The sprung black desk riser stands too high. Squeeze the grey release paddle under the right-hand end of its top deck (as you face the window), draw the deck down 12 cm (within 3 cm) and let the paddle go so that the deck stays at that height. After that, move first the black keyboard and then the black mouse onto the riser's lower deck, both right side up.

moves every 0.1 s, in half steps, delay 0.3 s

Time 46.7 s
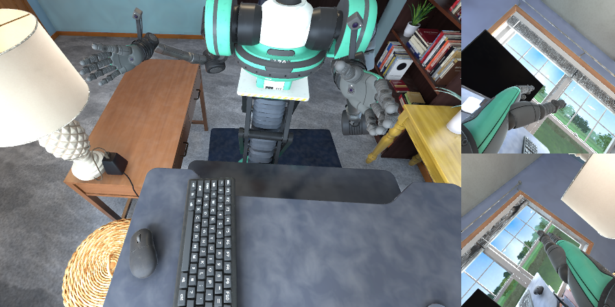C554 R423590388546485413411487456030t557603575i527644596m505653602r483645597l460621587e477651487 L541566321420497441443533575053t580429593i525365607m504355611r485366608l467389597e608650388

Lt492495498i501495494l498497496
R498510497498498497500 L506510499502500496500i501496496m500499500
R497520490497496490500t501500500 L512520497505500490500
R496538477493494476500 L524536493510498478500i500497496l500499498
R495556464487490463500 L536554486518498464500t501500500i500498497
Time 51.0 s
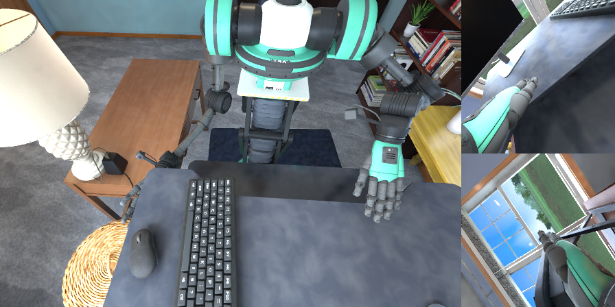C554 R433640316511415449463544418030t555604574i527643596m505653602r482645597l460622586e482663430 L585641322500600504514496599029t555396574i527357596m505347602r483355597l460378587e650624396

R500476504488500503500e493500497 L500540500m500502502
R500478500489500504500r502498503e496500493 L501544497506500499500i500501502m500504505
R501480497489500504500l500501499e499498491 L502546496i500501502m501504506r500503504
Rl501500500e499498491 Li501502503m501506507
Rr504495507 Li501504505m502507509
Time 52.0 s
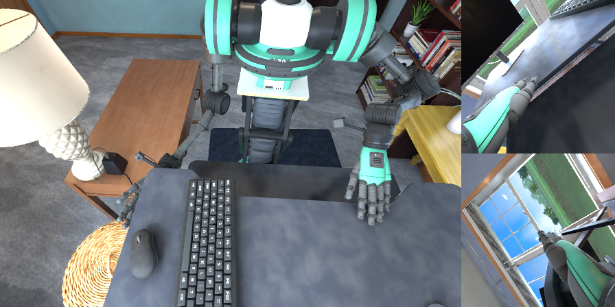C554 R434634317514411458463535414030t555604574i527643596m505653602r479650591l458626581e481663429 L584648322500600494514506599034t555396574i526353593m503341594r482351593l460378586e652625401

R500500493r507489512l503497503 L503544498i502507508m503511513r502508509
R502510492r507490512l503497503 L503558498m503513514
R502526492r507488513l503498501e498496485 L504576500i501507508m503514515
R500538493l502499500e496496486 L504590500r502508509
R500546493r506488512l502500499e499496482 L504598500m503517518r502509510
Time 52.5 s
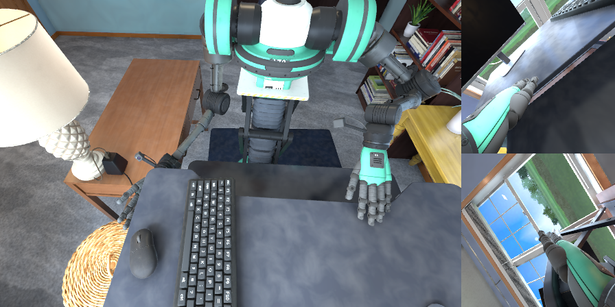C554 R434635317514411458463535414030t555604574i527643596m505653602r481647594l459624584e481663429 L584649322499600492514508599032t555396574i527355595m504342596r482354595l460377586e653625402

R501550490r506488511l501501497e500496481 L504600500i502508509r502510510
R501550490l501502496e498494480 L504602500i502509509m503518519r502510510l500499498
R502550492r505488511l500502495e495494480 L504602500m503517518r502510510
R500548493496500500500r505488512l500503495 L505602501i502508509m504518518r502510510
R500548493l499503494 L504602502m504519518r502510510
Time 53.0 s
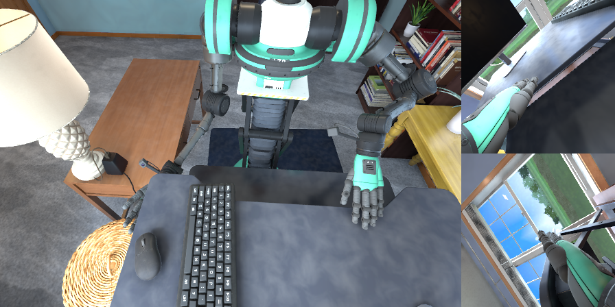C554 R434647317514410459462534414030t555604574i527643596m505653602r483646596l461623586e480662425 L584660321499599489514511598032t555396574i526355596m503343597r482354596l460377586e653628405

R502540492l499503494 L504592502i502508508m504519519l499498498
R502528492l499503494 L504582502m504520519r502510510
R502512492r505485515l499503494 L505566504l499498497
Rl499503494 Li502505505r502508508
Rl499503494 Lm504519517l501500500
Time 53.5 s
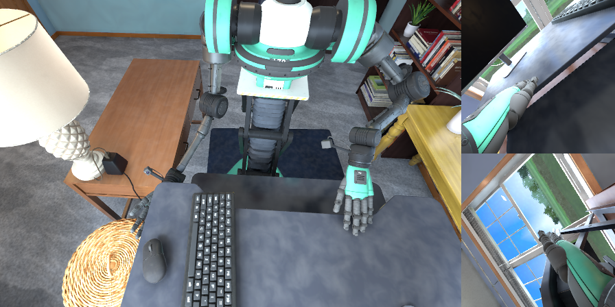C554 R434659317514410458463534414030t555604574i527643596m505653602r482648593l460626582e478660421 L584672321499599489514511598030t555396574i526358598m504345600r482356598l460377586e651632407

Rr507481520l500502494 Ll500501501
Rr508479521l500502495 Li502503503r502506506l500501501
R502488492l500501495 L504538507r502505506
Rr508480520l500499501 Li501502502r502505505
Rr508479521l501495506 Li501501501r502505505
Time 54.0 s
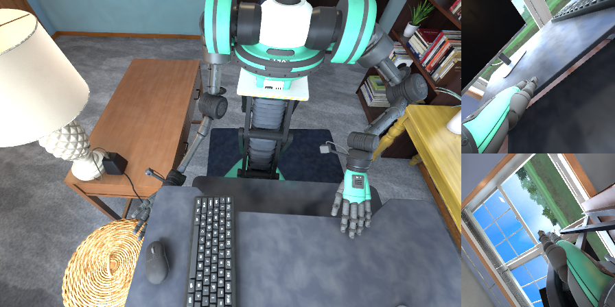C554 R434661317513411456463537415030t555604574i527643596m505653602r480650590l459628577e478660422 L584675321499600492514508599028t555396574i527359600m504347602r483358600l460377585e650632407

Rr509479521l501494509 L504536507r502503503
R502496492491500501500r509477522l501495508 L504526507i501500501r502504504
R502506492496500500500r509477522l501495507 L503512505i501500500
R502520492502500499500r509475522l500497505 L503494505r501504504
R500530496508500498500r508477519l500498502 L497476507i499501500r501503503
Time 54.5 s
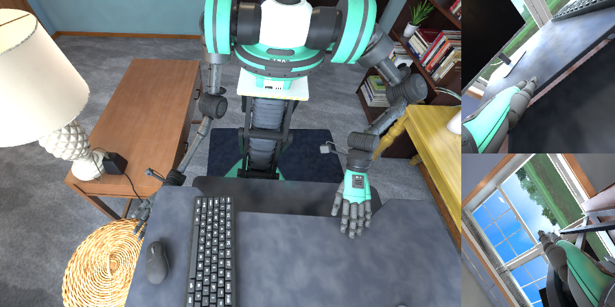C554 R434662317513411455463537415030t555604574i527643596m505653602r481649592l460626581e478660422 L584675321500600493514507599028t555396574i527359599m504346602r483357600l460377585e650632407

R490530522508500498500r505480515l500500499 L475456508516504500500i499497496m503516513r500499499
R482526555505502497500r503487509 L449440508i499495494m502511509r499495495
R470518583t501500500r502494504l500501499 L422442507506504499500m501501500r498495494
R463510597r499502498e497514584 L405456505m498488490
R460510601r494515488 L396478502502504499500m497486487
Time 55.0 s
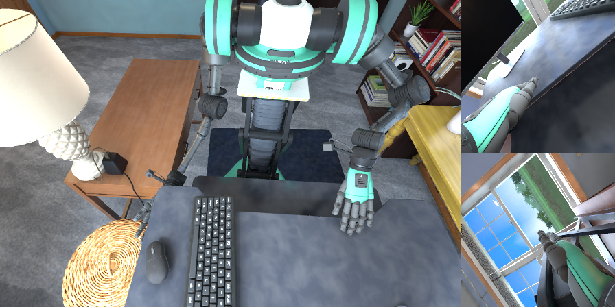C554 R432667318512415448464545418030t555604574i527643596m505653602r488630611l460622586e478662427 L581667321500600501515499599019t555396574i527361602m507363616r484360603l460377585e647633400

R463510597498498501500r493518485 L392496499i500501500m497490491
R466508591r495514488 L391504498i500497496m498494494
R469506581498500501500 L392504499500502500500m499496497
R479504559 L392502502498504501500
R488504538 L392502502
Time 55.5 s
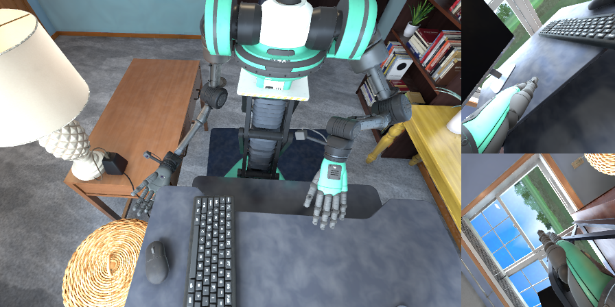C554 R423668343511415449464545418030t556604574i527643596m505653602r483641601l460623585e477664446 L555659322501600503517497598026t555396574i526361602m505350605r482356597l460377585e626641385

R494504517 L393502501500502500500i500501500m500499498e412492462
L393502501500504500500i501498497e411486465
L392502499i501497496e409486473
L393504501499502503500m500499498e408484478
R500502500 L392502502499502503500m500498497
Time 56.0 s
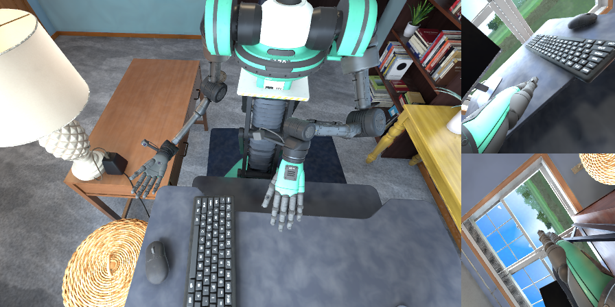C554 R419668354511415449464544418030t556604574i527643596m505653602r482645598l460623585e477663452 L526659323502600503519496598027t555396574i526361602m504347603r482355597l460377585e602641376

L394502503498504501500
L400502504m500497497e419460486
L412502501498502501500i500497496e437444477
L436502499m500497496e460446475
L462502499e477458481
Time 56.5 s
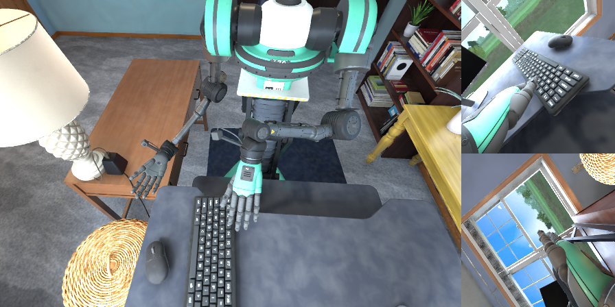C554 R419668354511415449464544418030t556604574i527643596m505653602r482645598l460623585e477664452 L498660323502600503522496597027t555396574i527360601m504349605r482355597l460377585e578635372

L484504500m500500499e490476487
Lm500501501
hold
hold
Ri500500501r500502498
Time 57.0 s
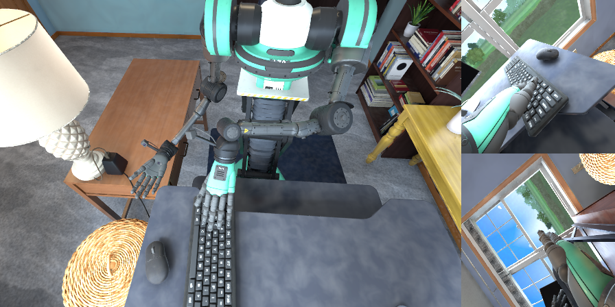C554 R419669354511415449464544418030t556604574i527643596m505653602r482645598l460623585e477664452 L485660323501600503523497597028t555396574i526360601m504346601r482355597l460377585e572627369

Rt510492505i499495506m500498503r500501498
Rt522467521i498488513m499487512r501495505l501499501
Rt513438538i496473522m499475518r502487513l503495507
Rt479415544i496473519m499462518r504473518l508488513
Rt442415528i497480512m500467511r504471515l509486513
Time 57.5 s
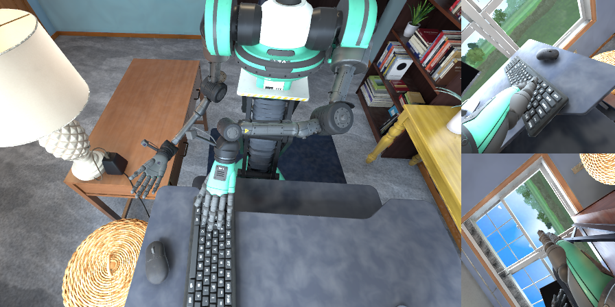C554 R419669354511415449464544418032t562600577i526641600m505652604r482644598l460623585e477664452 L485660323501600503523497597028t555396574i526360601m504347602r482355597l460377585e572627369

Rt447445511i498487506r503478509l507491508
Rt467472498r501490503
Rt489490498l502496503
Rt496496499i500498501
hold
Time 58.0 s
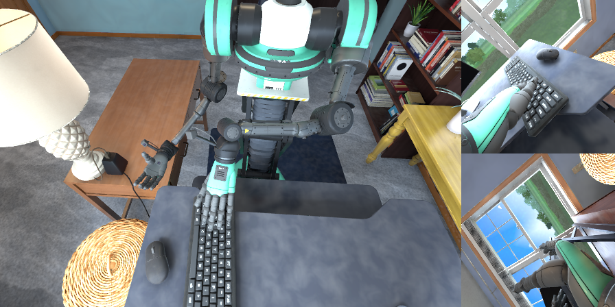C554 R419668354511415449464544418096t522494625i521609623m504608625r487609621l470608600e477664452 L485660323501600503523497597028t555396574i526359601m504347602r482355597l460377585e572627369

hold
Rt499508501i500496501m500495500r500496500l500497502 L500512500
Rt499511501i500491501m500490500r500490500l500493504 L500524500e504494495
Rt500511501i500488501m500487501r500488500l501491505 L500536500i500501500e508488490
Rt500511500i500488500m500487500r500488500l501491504 L504540500i500497496e512486488
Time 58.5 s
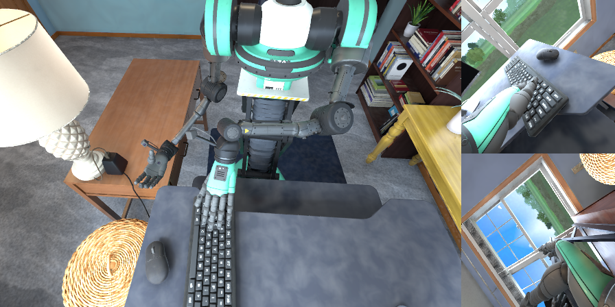C554 R419669354511415449464544418096t516488623i521605624m504607625r487607622l472605602e477664452 L485660323501600503523497597028t555396574i526359601m504347602r482355597l460377585e572628369

Rt500505500i500496500m500494500r500490500l501492503 L514536508e523490488
Rt500505500i500496500m500495500r500495500l500498501 L527528519e536500490
Rt500505500m500499500r500497500l500497501 L548524530i500497496r500501501
R502502499t500513500i500493500m500496500 L564518541r500501502
R512500500503500498500t500501500i500501500m500499500 L572516546i500499498m498506507r500501502
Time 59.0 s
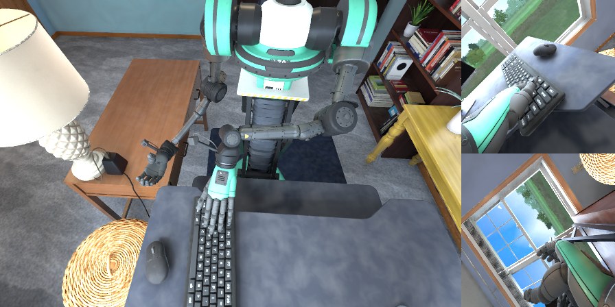C554 R419668354511415449464544418072t515504624i521591626m504591625r488589622l473592608e477663452 L487667324500600501523499597030t555396574i527358599m505343598r482354596l460377585e577627367

R527496502510500497500t500497500i500499500m500499500 L569508545i500499498m498506508r500502503
R551490507517498494500i500501500 L552472532i500499497m498506507r500503504
R569484510524496490500e540482590 L538438512i499499497m498507508r500505506
R586480511532496488500e538468606 L552430494i500500499m499504505r500502502e538468482
R596476512536498486500e528458609 L580448485m500499500e568472489
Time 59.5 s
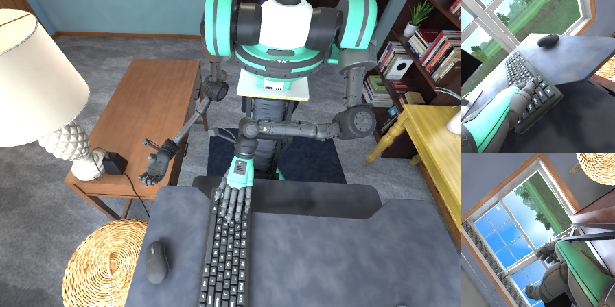C554 R423668355510417445465548420065t515508625i521588626m504588625r488588622l473590609e482663458 L502668334500600500524500597031t555396574i527357598m506343597r483353595l460377585e593631367

R602470514536498486500 L602466479i500500499m500498498e589478500
R602470511536496486500 L609476476i500500499r500499499e594482509
R602474507537498487500 L609480476m501498497e594480516
R602480502537498485500 L605482477i501496495m501497497e593478523
R599486494537500485500e393466527 L604482475e587482532
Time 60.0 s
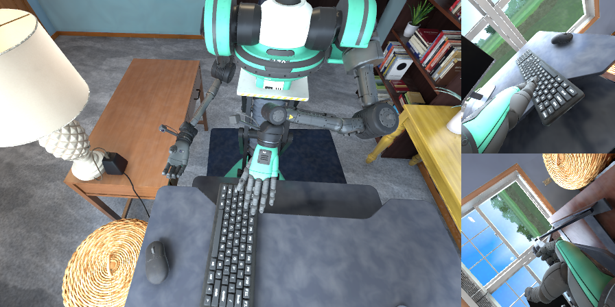C554 R447662357502437423475574438066t515507625i521587626m504588625r488588622l473590609e487653484 L521654331501600502523498597027t555396574i526360601m504348604r483356598l460377585e612626367

R599496490539502484500e393488489 L604482475e583480537
R597502486541504483500e426514458 L605482477i500497496m500499498
R600506484544502483500e473538439 L607480476m500500499
R603508480542502484500e520554425 L609482476m500501500
R599514478540502485500 L609482476
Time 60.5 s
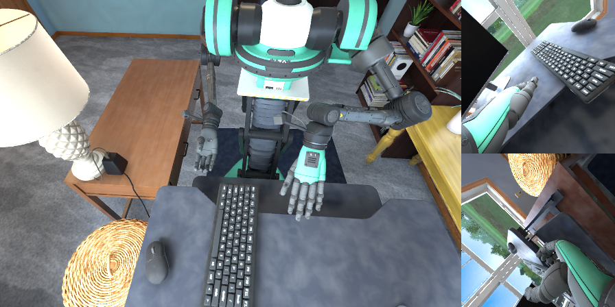C554 R476659355493471404489595472066t515507625i521587626m504588625r488588622l473590609e468648488 L551647324501600503523497597028t555396574i527359601m505346601r483355597l460377585e635621376

R574530472531502489500e544546422 L602482479
R543546467519500493500e510530431 L588484480
R513538467e494518448 L563488485
R497520472e496512465 L537494492
R495508484e499506479 L516498495
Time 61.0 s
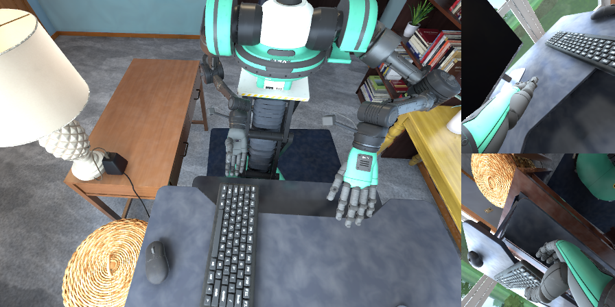C554 R497665350490501400499600501066t515507625i521587626m504588625r488588622l473590609e475659470 L577643319501600503523497597028t555396574i526359601m505347602r483355597l460377585e652611389

hold
R500502500
hold
hold
hold
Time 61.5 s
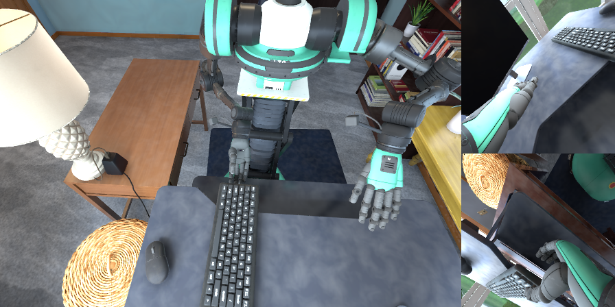C554 R498669345490503401500600503066t515507625i521587626m504588625r488588622l473590609e474661466 L584641317501600503523497597028t555396574i526359601m505347602r483355597l460377585e655608392

hold
L498502501
hold
hold
R506504494500502500500t500502500i500498500m500497500r500497500l500496500
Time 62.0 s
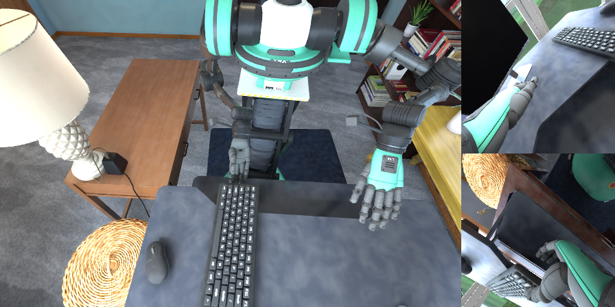C554 R498669345490503401500600503066t515507625i521587626m504588625r488588622l473590609e474661466 L584641317501600503523497597028t555396574i526359601m505347602r483355597l460377585e655608392

R513504483497504499500t500505500i500496500m500495500r500495500l500494500
R518502464496504500500i500496500m500495500r500495500l500495500e502512452
R516502449496502500500t500504500i500496500m500495500r500495500l500495500e492512432 L500504500
R505502439497502499500t500504500i500496500m500495500r500495500l500494500e478510420
R496502435t500504500i500495500m500495500r500495500e481506422
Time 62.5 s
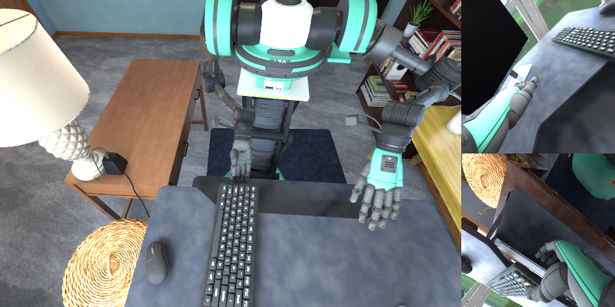C554 R500668340488501401500600501057t515511625i521584626m504583625r488583622l473583609e475662461 L584641317501600503523497597028t555396574i526359601m505347602r483355597l460377585e655608392

R491500435t500504500i500495500m500495500r500495500l500495500e493502430
R493500441t500504500i500495500m500495500r500495500l500495500e504500441
R495502456t500504500i500495500m500495500r500495500l500495500
R498502473t500504500i500495500m500495500r500495500l500495500
R498502489t500504500i500494500m500495500r500495500l500495500
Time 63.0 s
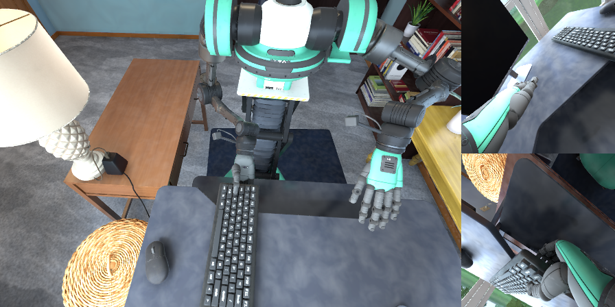C554 R499668325487500401500600500046t515516625i521577626m504576625r488576622l473576609e473663443 L584641317501600503523497597028t555396574i526359601m505347602r483355597l460377585e655608392

R498502497t500505500i500494500m500495500r500495500l500495500
Rt500505500i500494500m500495500r500495500l500495500
Rt500505500i500494500m500495500r500495500l500495500
Rt500505500i500494500m500495500r500495500l500495500
Rt500501500i500494500m500495500r500495500l500495500
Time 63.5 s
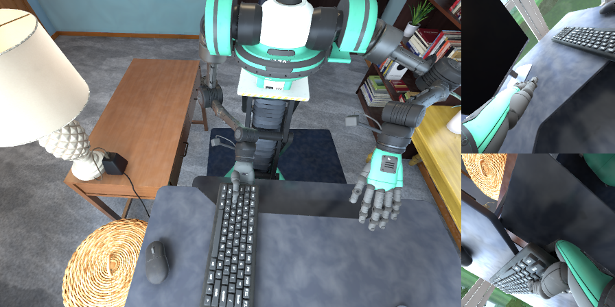C554 R499669321487500401500600500029t515523625i521567626m504567625r488567622l472567609e473663440 L584641317501600503523497597028t555396574i526359601m505347602r483355597l460377585e655608392

Ri500494500m500495500r500495500l500495500
Ri500494500m500495500r500495500l500495500
R500504500m500495500r500495500l500495500
Rt500504499i500497499m500500499r500494500l500496500
Rt501521495i500491496m500497498r500498499l501498500
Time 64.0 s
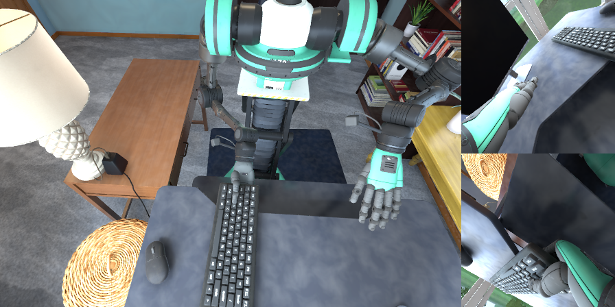C554 R499669321487500401500600500022t515524625i521560626m504560626r488560622l472560609e473663440 L584641317501600503523497597028t555396574i526359601m505347602r483355597l460377585e655608392

Rt503537486i499483492m500493496r500495498
Rt505547478i499477489m500489495r501493497l501497499
Rt505545478r501493497
Ri500476489m501488495
Ri501476489
R500502500499500498500
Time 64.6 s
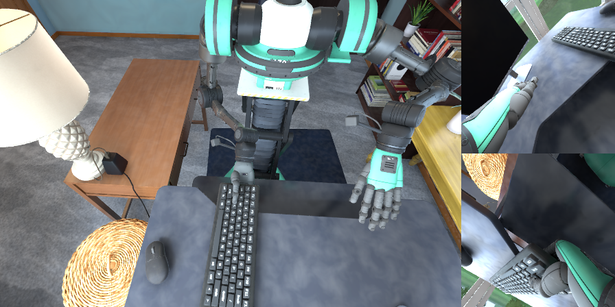C554 R499669321487500401499600500017t515526624i518558625m503559625r487558622l471558609e473663440 L584641317501600503523497597028t555396574i526359601m505347602r483355597l460377585e655608392

R501500502495500499500
R499496503490500499500
R499488505482500501500
R500482507473498502500
R498480515471494501500
R495480526473486502500
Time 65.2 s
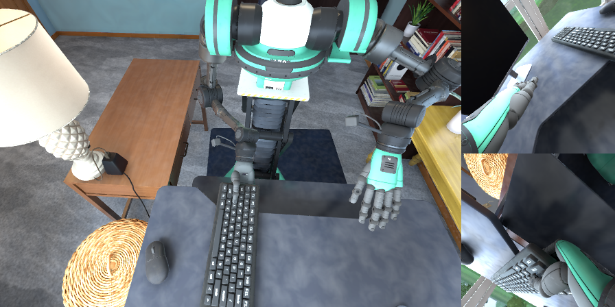C554 R499668321487495401499600496017t516526624i521558625m504558625r487558622l472557609e473663442 L584641317501600503523497597028t555396574i526359600m505347602r483355597l460377585e655608392

R488486538479476501500
R483496545488466500500
R481496546493464500500e382450533
R485494544493464500500e356422505
R486496543493464500500e345394483
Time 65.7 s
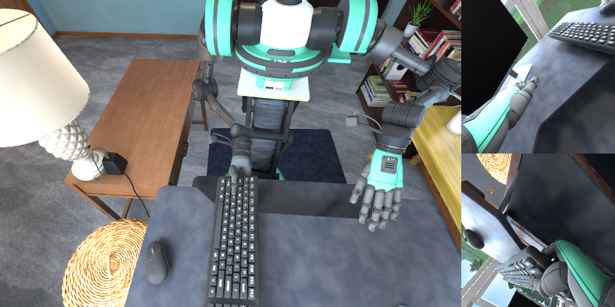C554 R498664328500478402500598478017t517526625i521558625m504558624r488557621l473555609e459659453 L584641317501600503523497597028t555396574i526359600m505347602r483355597l460377585e655608392

R483500545496464500500t502545478r500496499e364380484
R481502546496462500500e400386500
R484502547496462500500e428396508
R484500547495462499500e445404510
R483498545495462499500r501495498e460414515
